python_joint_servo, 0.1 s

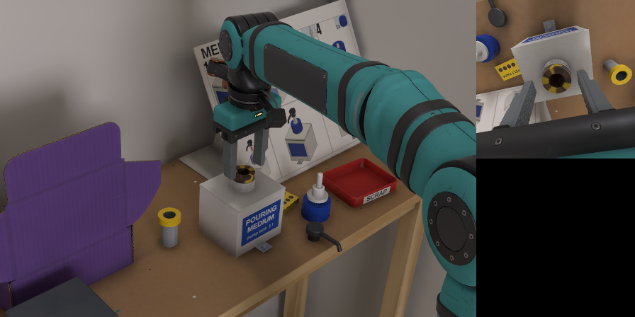R joints 28 5 96 0 79 -19, 626 -307 944, -1 0 -100, 17 99 0, 56. Camera 19 561 1639, 49 -68 -54, -79 -61 5
arm.servo_j([0.496, 0.083, 1.676, -0.002, 1.386, -0.324])
arm.gripper.move(0.056)

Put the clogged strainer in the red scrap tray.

arm.servo_j([0.495, 0.082, 1.698, 0.001, 1.358, -0.324])
